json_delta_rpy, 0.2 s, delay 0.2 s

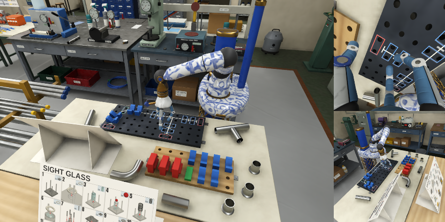R 446 -268 93, 12 8 -99, -99 0 -12, 66, tips 0 -81 146, 18 10 147, -18 11 147. Base. Camera 1293 -19 818, -77 -21 -60, -26 97 -1

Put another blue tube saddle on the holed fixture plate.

{"arm": {"position": {"x": 28.8, "y": 39.0, "z": -0.7}, "rotation": {"roll": 0.5, "pitch": 0.3, "yaw": 0.2}}}
